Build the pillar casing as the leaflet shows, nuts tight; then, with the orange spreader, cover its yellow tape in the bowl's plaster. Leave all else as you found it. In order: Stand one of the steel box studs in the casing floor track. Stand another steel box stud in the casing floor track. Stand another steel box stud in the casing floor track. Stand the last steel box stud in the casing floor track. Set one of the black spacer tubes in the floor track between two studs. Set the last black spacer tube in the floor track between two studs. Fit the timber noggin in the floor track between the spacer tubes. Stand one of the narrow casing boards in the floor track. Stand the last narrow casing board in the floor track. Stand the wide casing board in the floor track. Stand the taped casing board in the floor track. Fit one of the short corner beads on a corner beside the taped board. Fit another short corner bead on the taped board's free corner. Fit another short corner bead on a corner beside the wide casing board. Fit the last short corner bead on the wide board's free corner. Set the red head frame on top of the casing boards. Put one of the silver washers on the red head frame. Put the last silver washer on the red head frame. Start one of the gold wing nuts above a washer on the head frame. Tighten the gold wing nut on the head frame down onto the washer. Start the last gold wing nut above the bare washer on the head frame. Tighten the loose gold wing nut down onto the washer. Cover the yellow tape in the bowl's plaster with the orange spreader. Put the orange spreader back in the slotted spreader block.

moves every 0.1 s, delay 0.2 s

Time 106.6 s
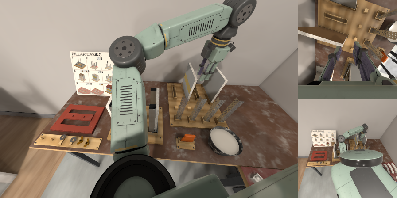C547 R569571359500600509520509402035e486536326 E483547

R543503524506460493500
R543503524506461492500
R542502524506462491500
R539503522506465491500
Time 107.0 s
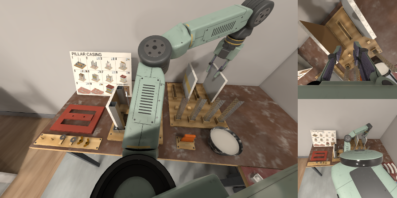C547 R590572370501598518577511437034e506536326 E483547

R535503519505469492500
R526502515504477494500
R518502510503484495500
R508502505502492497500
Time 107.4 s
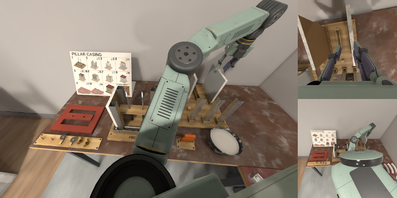C547 R606573379502597525598503482035e527538322 E483547

R502501502
hold
hold
R500509500
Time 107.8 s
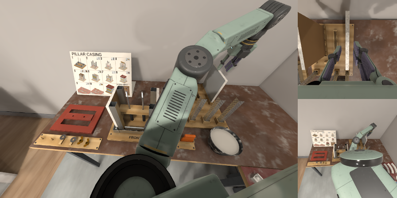C547 R609573380502596527600500492035e533540320 E483547

R500518500
R500526501
R500528501
R500523500
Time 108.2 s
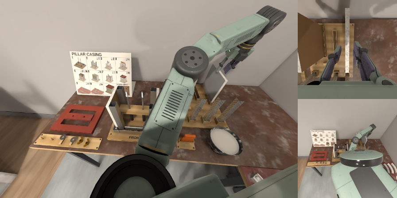C547 R609578380502596527600500492035e531541321 E483547

R500514499
R500506500
hold
hold
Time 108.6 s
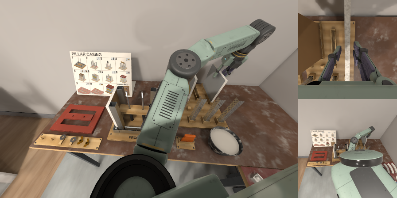C547 R609587381502596527600500492035e528544324 E483547

R500500500500500500474
hold
hold
hold
hold
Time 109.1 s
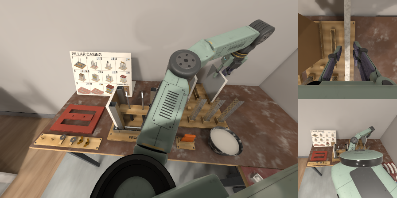C547 R609587381502596527600500492031e528545324 E483547

hold
hold
hold
R500500499500500500495
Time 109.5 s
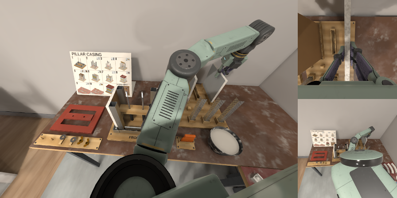C547 R609587381502596527600500492012e528545324 E483547

R500500499500500500504
hold
hold
hold
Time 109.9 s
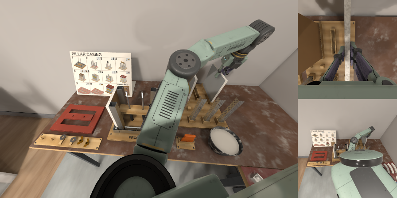C547 R609587381502596527600500492012e528544324 E483547

hold
R500492500
R500482500
R500468500
R499461498501501500500
R494467493501504500500
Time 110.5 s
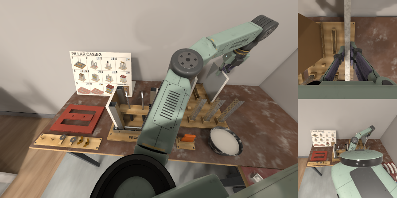C547 R609582380502596527600500492012e529543323 E483547

R486480487501506500500
R475492479500511500500e452493514
R466498470499516500500e439503519
R460499467500521500500e434509518
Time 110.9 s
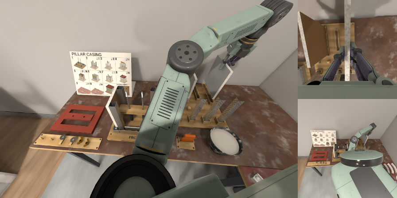C547 R605571377504596528599500485012e527537321 E483547

R457498467499526500500
R456498468499531501500
R456500471499534501500
R455500475499536501500
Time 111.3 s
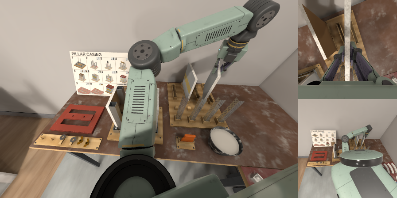C547 R588570363514596525588500452012e499539328 E483547

R454500480499537501500
R452499485499536501500
R448500489499534500500
R446500495499529500500
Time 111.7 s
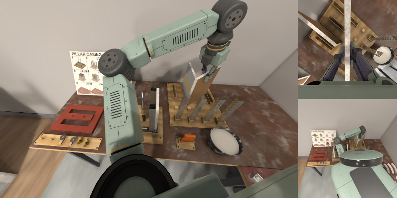C547 R569571353523596515552501414012e475545328 E483547

R446500500499523500500e459513485
R447499505500518500500e459501478
R446499508500515500500e461496475
R446499508500511500500e463493472
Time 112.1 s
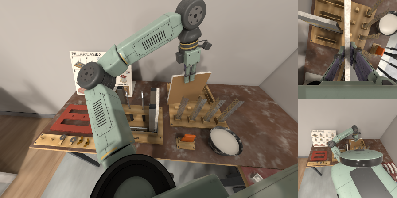C547 R546571351527596504515500401012e456554324 E483547

R448499507500508500500e468497474
R447499505500506501500e469498472
R447499503500504500500e471497471
R445499502500503500500e472493467
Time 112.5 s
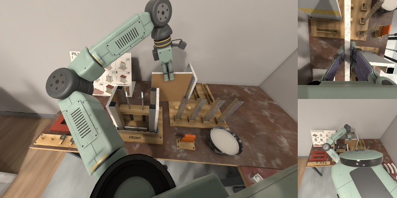C547 R523571355528596500499501400012e440553313 E483547

R447499501500503500500e476493468
R449499501500502501500e480497472
R451499500500502500500e483493471
R460501496e485495473
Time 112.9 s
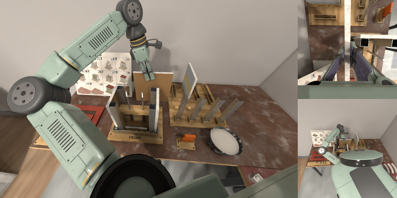C547 R503571356528596499494501400012e428551299 E483547

R470504492500501500500e487501479
R483509488
R492511485
R497508487
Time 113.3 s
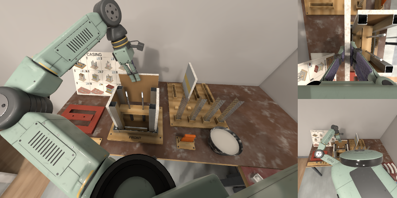C547 R485572354528596498492501400012e421550288 E483547

R499504492
R500502497
hold
R500499500
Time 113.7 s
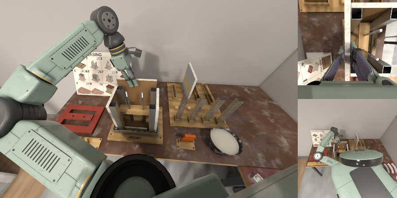C547 R483576349528596498492501400012e417553284 E483547

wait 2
R500501500
R500504499
R500505499
R500505499
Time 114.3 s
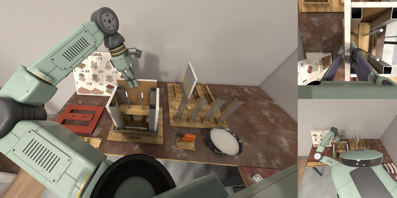C547 R483577349528596498492501400012e417554283 E483547

R500505500
R499505500
R500505500
R500505500
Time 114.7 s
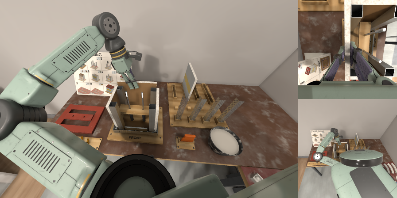C547 R483579349527596498492500400012e417555283 E483547

R500504500
R499504500
R499505500
R500505500
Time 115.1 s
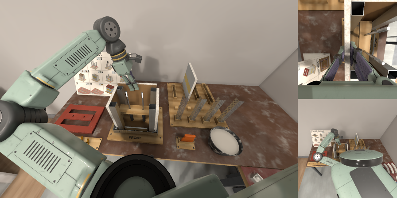C547 R483582349528596498492500400012e416556283 E483547

R500505500
R500505500
R500505500
R500503500
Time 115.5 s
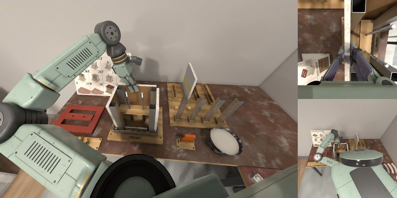C547 R483584349528596498492500400012e416558283 E483547

hold
hold
R500501500500500500514
hold
hold
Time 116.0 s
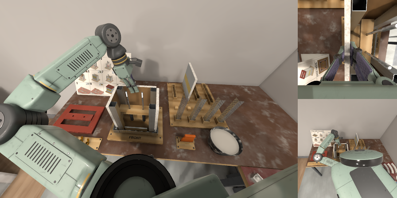C547 R483586349528596498492500400012e415559282 E483547

hold
hold
hold
R500495500
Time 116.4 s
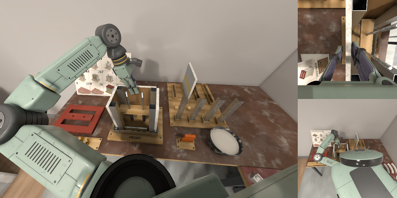C547 R483586349528596498492500400027e415559282 E483547

R500486500
R500475500
R501464500500501500500
R505465502501503501508
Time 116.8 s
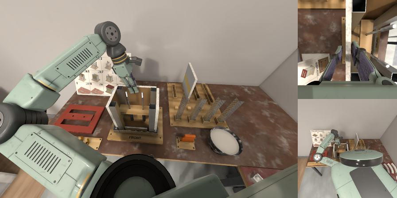C547 R483583349528596498492500400027e416558283 E483547

R513476506502506501500
R526489512503512502500
R539499518505520503500
R550503523506526504500
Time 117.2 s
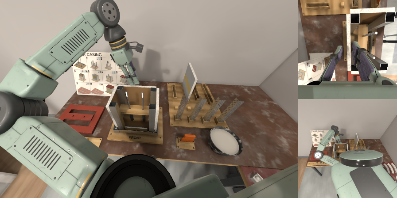C547 R486570350527596498487502401032e420550286 E483547

R554504525507527505500
R557505526507529505500
R558505526507530505500
R557505526506529504500
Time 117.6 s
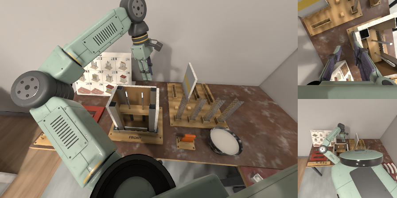C547 R505570359520598498454507411035e433548304 E483547

R557504526506529504500
R556504526505529504500
R556505526505529505500
R556505526504529505500
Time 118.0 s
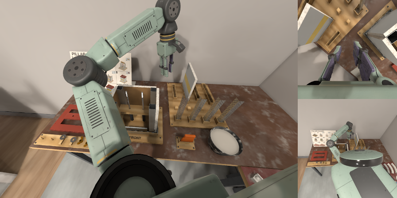C547 R530572370513599498420509440035e455547321 E483547

R555504526503529504500
R551504524503527504500
R544504521503523504500
R532503516502517503500
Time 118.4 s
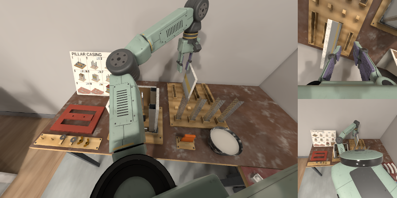C547 R554574380505600498402504480035e484546330 E483547

R521502511502511501500
R510501506502505500500
R503500503501502500500
hold
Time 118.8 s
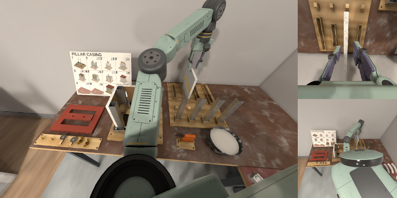C547 R569575387500600499400500507035e506546330 E483547

hold
hold
R500508500
R500517500
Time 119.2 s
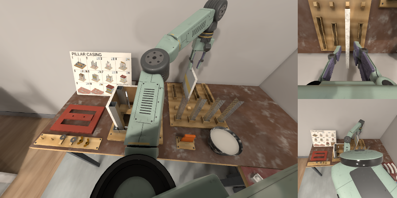C547 R569575388500600500400500509035e508546330 E483547

R500524501
R499524501
R500520500
R500512500
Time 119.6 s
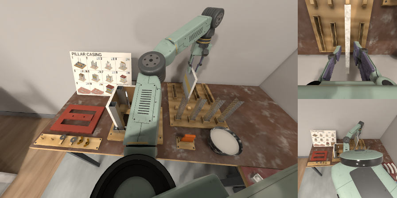C547 R570582388500600500400500509035e505549332 E483547

R500506500
hold
hold
R500499500500500500474
